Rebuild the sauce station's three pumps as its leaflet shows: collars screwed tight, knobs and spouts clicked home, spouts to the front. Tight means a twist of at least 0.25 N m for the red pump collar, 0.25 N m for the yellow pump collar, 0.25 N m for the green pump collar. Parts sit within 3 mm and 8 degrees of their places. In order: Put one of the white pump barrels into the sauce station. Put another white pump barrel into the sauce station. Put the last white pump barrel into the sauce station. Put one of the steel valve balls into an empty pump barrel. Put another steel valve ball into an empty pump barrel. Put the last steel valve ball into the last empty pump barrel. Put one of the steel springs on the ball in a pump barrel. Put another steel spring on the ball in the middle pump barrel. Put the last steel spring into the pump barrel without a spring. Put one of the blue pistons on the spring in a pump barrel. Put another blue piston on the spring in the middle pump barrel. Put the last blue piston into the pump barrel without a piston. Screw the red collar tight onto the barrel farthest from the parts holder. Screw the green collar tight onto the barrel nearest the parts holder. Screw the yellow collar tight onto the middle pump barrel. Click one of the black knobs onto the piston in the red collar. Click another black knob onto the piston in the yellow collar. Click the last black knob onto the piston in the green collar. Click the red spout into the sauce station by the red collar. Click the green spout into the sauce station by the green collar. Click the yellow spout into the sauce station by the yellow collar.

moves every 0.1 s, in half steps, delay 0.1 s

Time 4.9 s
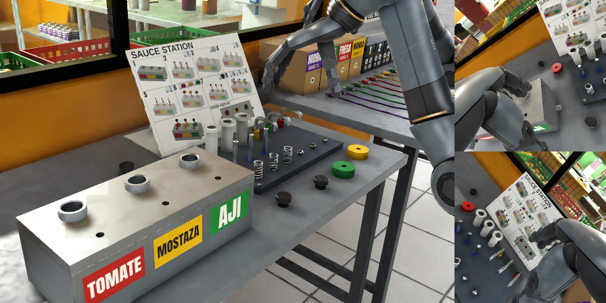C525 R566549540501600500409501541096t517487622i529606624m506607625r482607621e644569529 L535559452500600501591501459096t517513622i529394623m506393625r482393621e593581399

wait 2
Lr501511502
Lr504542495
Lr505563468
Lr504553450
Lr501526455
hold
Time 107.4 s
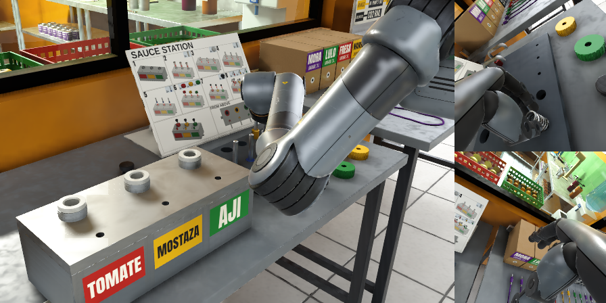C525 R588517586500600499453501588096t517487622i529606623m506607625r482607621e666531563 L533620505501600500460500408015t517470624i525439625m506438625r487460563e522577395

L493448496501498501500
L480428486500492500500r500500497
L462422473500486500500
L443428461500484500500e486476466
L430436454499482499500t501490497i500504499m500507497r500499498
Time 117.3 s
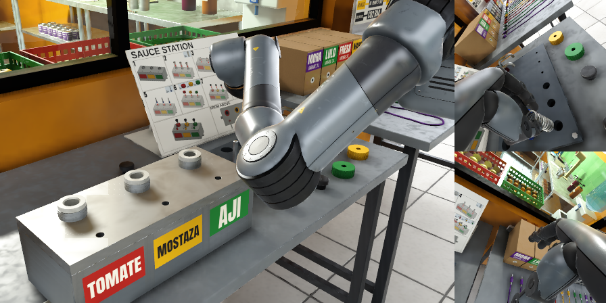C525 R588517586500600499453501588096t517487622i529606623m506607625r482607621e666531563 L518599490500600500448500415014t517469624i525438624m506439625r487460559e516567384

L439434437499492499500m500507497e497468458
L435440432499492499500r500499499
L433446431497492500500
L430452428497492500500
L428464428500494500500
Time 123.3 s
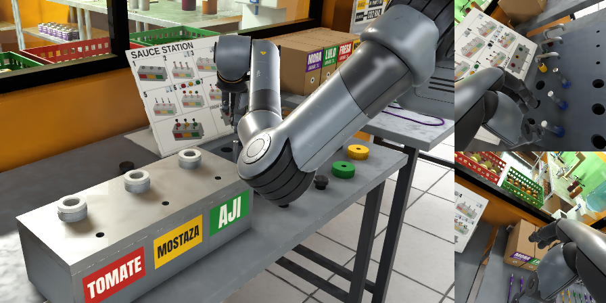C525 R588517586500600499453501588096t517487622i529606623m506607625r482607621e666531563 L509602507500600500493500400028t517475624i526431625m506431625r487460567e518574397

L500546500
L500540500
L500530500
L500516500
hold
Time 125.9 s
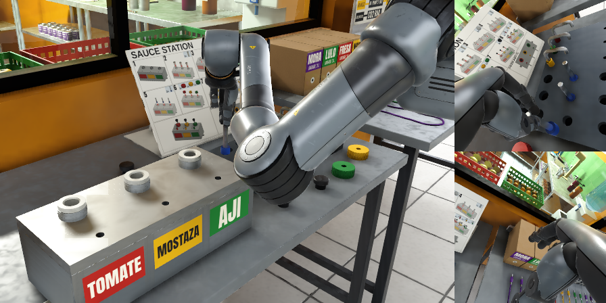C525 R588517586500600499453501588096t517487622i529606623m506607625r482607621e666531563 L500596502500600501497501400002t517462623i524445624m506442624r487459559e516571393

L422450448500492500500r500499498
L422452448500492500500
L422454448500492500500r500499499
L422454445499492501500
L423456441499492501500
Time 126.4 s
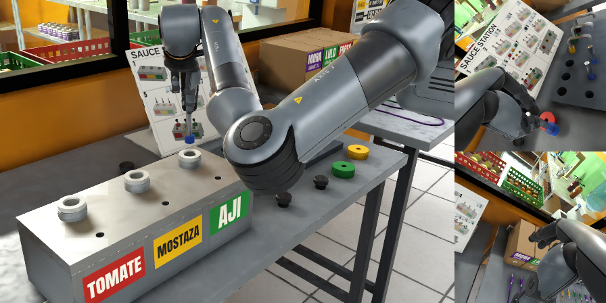C525 R588517586500600499453501588096t517487622i529606623m506607625r482607621e666531563 L479583488500600501505501400001t517461623i524445624m506442624r487458556e512563385

L426458438500494500500
L429462435499494499500
L433464428499492499500e498480479
L436468423500492500500
L442474417500492500500
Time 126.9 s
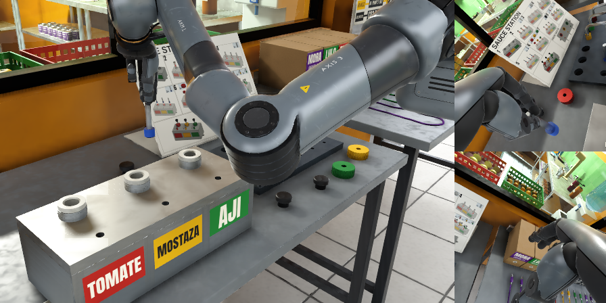C525 R588517586500600499453501588096t517487622i529606623m506607625r482607621e666531563 L459572470501600500512500401001t517461623i524445624m506442624r486458556e510556379

L449478413499492501500
L454484407499492501500
L460490404500492500500
L468496401499492499500
L473500400497492500500
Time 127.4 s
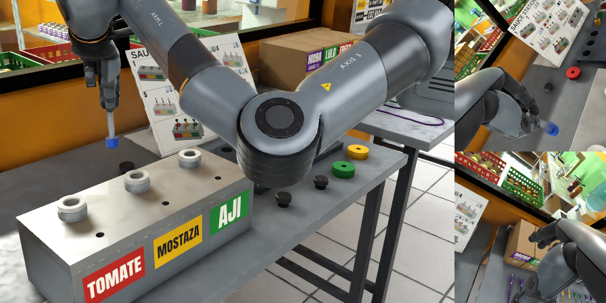C525 R588517586500600499453501588096t517487622i529606623m506607625r482607621e666531563 L446568445500600501519501402001t517461623i524445624m506442624r486458556e513551370

L477502398499492501500
L478504397500492500500
L480504401499494499500
L480504410499494499500
L484504431500494500500
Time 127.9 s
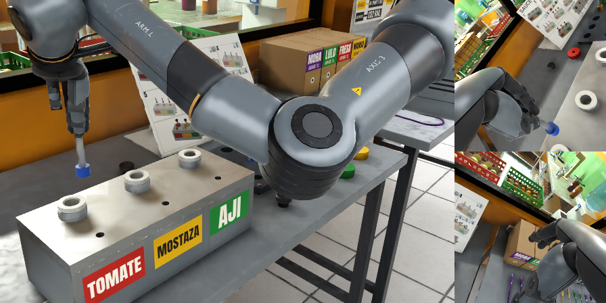C525 R588517586500600499453501588096t517487622i529606623m506607625r482607621e666531563 L440569417500600500526500403001t517461623i524445624m506442624r486458556e520550361

L490502453
L496500476497498500500
hold
hold
hold
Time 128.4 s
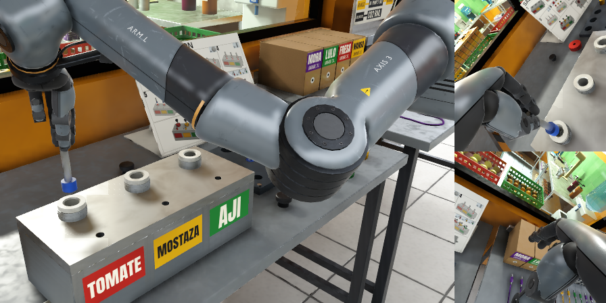C525 R588517586500600499453501588096t517487622i529606623m506607625r482607621e666531563 L438570408500600500528500404001t517461623i524445624m506442624r486458556e522549359

L501512499506500503500
L503526494511500506500
L503530494510500504500
L501524499
L500522500501500501500
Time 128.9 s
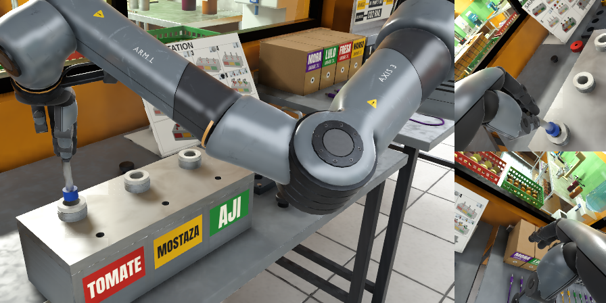C525 R588517586501600500453501588096t517487622i529606623m506607625r482607621e666531563 L438575408498600506528506404001t517461623i524445624m506442624r486458556e524553358

L500522500
L500528500
L500532500m500508496r500499500
L500530500
L500524500
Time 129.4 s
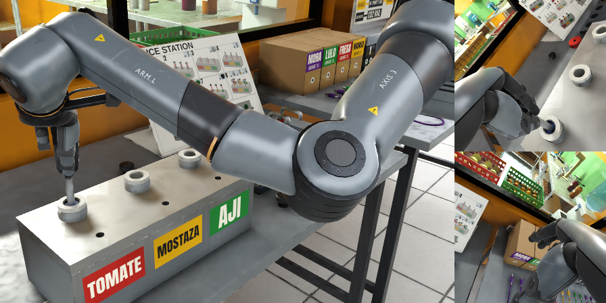C525 R588517586501600500453501588096t517487622i529606623m506607625r482607621e666531563 L438582408497600506528507404001t517461623i524445624m506442624r486457556e526556359

L500514500
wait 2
Lt501492498i500503499m500506498
Lt500497499i500501499m500502499
Lt500501500i500499500m500499500
Lt500501500i500499500m500499500
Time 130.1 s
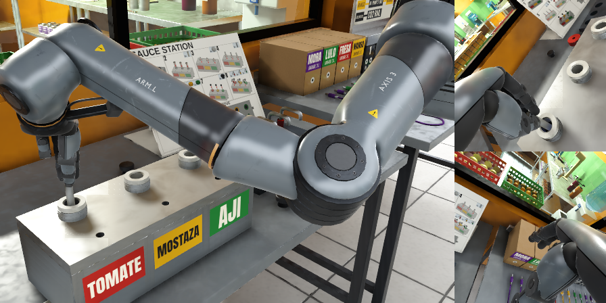C525 R588517586501600499453501588096t517487622i529606623m506607625r482607621e666531563 L438585408497600506528507404002t517462623i524445624m506442624r486457556e527557359

Lt500502500i500498500m500498500
Lt500502500i500497500m500498500
Lt500506500i501492500m500494500r500501502
L500498500t500511500i501488501m500489500r500501505
Lm500492500r500501505
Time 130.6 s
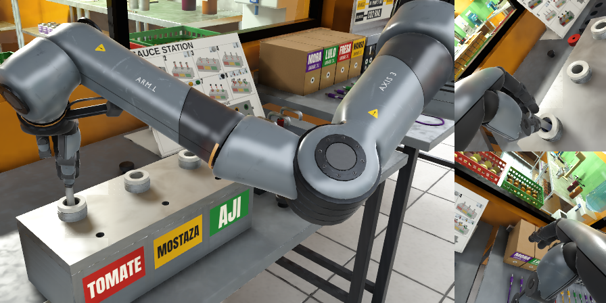C525 R588517586500600499453501588096t517487622i529606623m506607625r482607621e666531563 L438585408497600506528507404010t517465623i525441624m506438625r486457557e527557359

Lm500497500r500501505
Li500498500r500501505
Lr500501504
Lr500501503
Lr500501502
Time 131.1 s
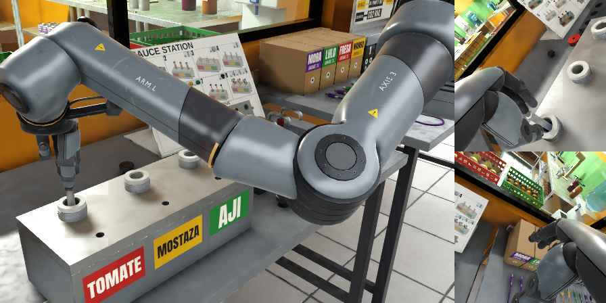C525 R588517586501600499453501588096t517487622i529606623m506607625r482607621e666531563 L438584408497600506528507404027t516475623i525431625m506431625r487459565e527557359

L501496499
L503480500
L503464506
L510454530500502500500
L520456556499506499500
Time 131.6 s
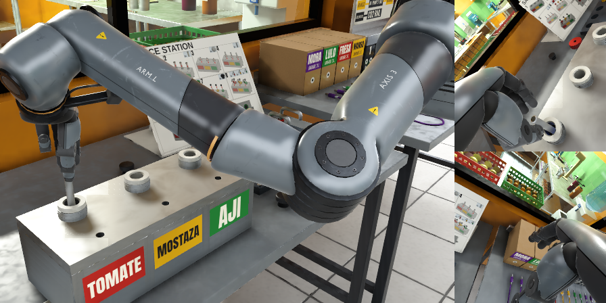C525 R588517586501600500453501588096t517487622i529606623m506607625r482607621e666531563 L439579409497600506528507404028t516475623i526431625m506431625r487460567e526556359

L530480580499508499500
L536508595499508501500
L540522596499508501500
L546522593499508499500
L551522590499506499500
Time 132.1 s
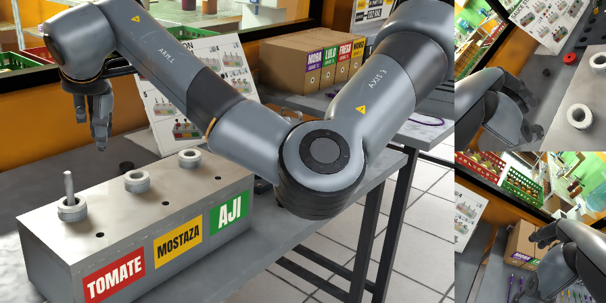C525 R588517586501600499453501588096t517487622i529606623m506607625r482607621e666531563 L448578432498600504521505402028t516475623i526431625m506431625r487460567e524557362

L556522589500506500500
L560522587500508500500
L563524585500508500500
L564522583500508500500
L565522582500508500500
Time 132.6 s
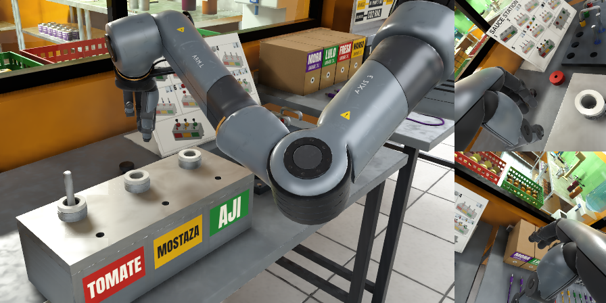C525 R588517586501600500453501588096t517487622i529606623m506607625r482607621e666531563 L464584456498600503514503401028t516475623i526431625m506431625r487460567e523561366

L567522580499508499500
L567522580500508500500
L568520579500508500500
L571520579500508500500
L571522579499506499500
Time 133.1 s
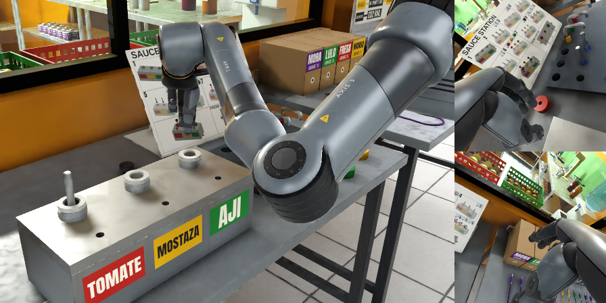C525 R588517586501600500453501588096t517487622i529606623m506607625r482607621e666531563 L482590478499600502507502400028t516475623i526431625m506431625r487460567e521566375

L571522579499506499500
L570520577500508500500
L571520576500508500500
L571522576500508500500
L570522577500508500500
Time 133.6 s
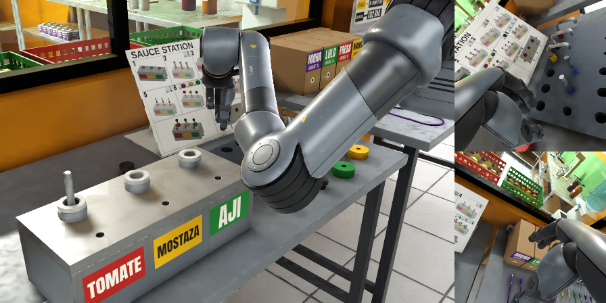C525 R588517586501600500453501588096t517487622i529606623m506607625r482607621e666531563 L502596499499600500500500400028t516475623i526431625m506431625r487460567e518572389

L568522576500508497500
L565518570500506497500
L551514553500504500500
L533510535501504501500
L517504517
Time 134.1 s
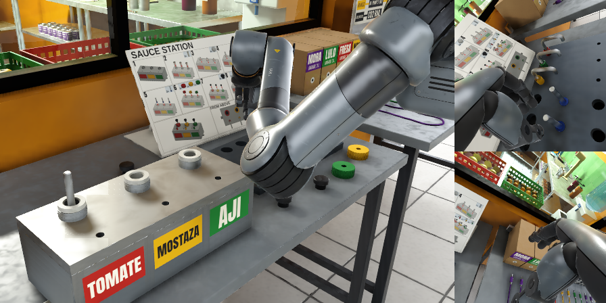C525 R588517586501600499453501588096t517487622i529606623m506607625r482607621e666531563 L518601517500600499494499400028t516475623i526431625m506431625r487460567e519576406

hold
hold
hold
L497514500
L497530500
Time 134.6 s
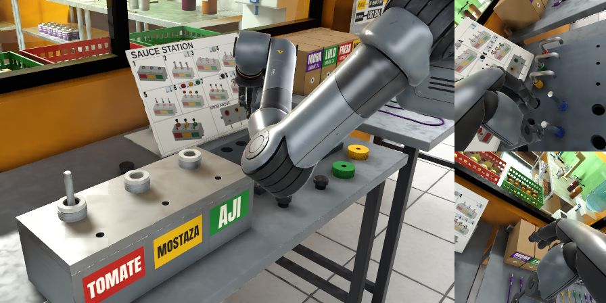C525 R588517586501600499453501588096t517487622i529606623m506607625r482607621e666531563 L519601518500600500493500400028t516475623i526431625m506431625r487460567e520577408

L499542501
L499546501
L500540500
L499530499
L500516500
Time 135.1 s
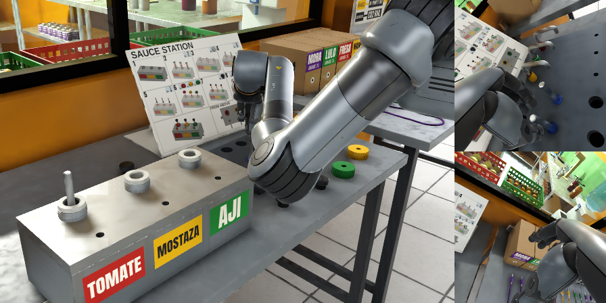C525 R588517586500600499453501588096t517487622i529606623m506607625r482607621e666531563 L519612518500600500493500400028t516475623i526431625m506431625r487460567e522579406

L500504500
hold
hold
Lt500497500i500504500m500503500
Lt500495500i499506500m500505500
Lm500505500
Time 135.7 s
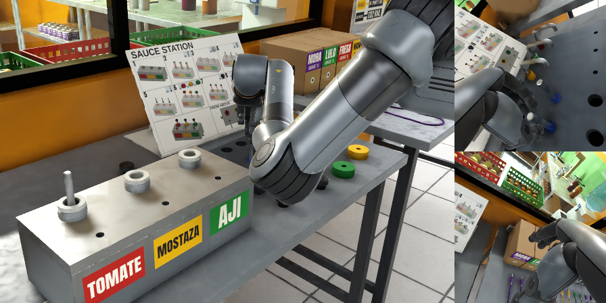C525 R588517586500600499453501588096t517487622i529606623m506607625r482607621e666531563 L519613518500600500493500400025t517474623i525433625m506433625r487460567e522579406

Lt500496500i499506500m500505500
Lt500496500i499506500m500505500
Lt500496500i499506500m500505500
Lt500496500i499506500m500505500
Lt500496500i499506500m500505500
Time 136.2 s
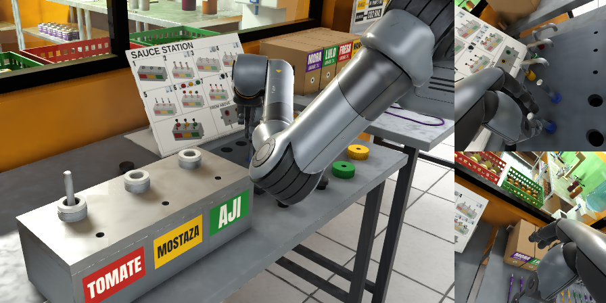C525 R588517586500600499453501588096t517487622i529606623m506607625r482607621e666531563 L519613518500600500493500400010t517467623i524442625m506440625r487460567e522579406

Lt500496500i499506499m500505500
Lt500501500i500502499m500505500
L500500500499500499500t501497499i500504499m500501499
Lt501491497i500505498m500502498r500500498
Lt501488497i500506499m500502498r500500497
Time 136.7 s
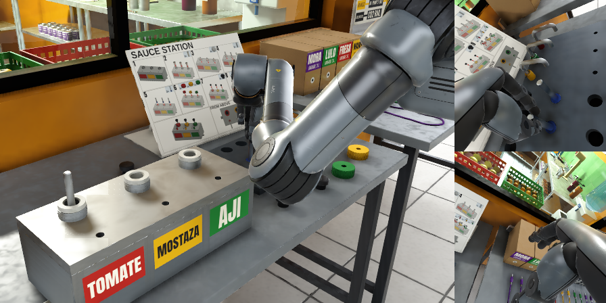C525 R588517586500600499453501588096t517487622i529606623m506607625r482607621e666531563 L519613518500600500493500400005t517467624i524446625m506445625r487460567e522579406

Li500505498m500503498
L501496499i500506498m500504498r500500497
L501480499m500505498r500500497
L497460497e497496503
L490438487500498500500r500500497
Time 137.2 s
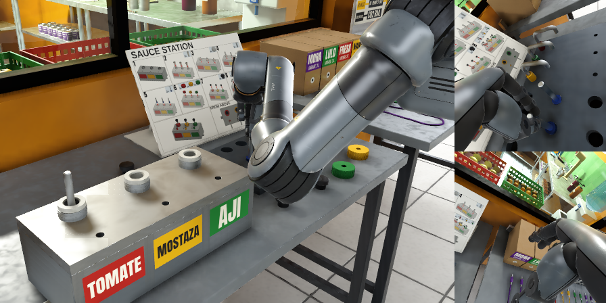C525 R588517586501600499453501588096t517487622i529606623m506607625r482607621e666531563 L519610518500600500494500400003t516465624i524447625m506444624r487460562e522579406

L483422472500494500500t502490497
L469422452500492500500t502488496i499507497m500506497r500500497
L457432435500492500500t502487496r500499498
L452438427500492500500r500499498
L450440425500490500500
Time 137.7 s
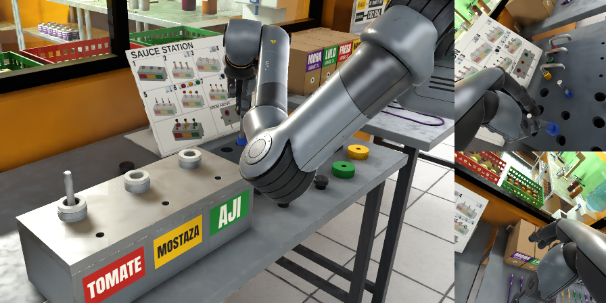C525 R588517586500600499453501588096t517487622i529606623m506607625r482607621e666531563 L511591507500600500499500400002t516464623i524447625m506445624r487459558e518575400

L450442425499490499500
L449444424497492500500r500499499
L447448422497492500500
L447452420499490499500
L444456417500490500500e511484452
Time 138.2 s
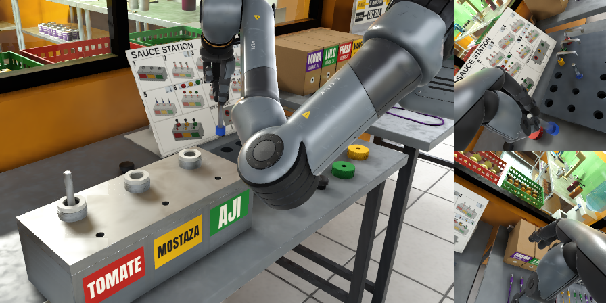C525 R588517586500600499453501588096t517487622i529606623m506607625r482607621e666531563 L497576486500600500508500400002t516464623i524447625m506445624r487458557e517569385

L443462415500492500500
L443472415499492499500
L440480413497490500500
L440486413499490501500
L440494410500490500500
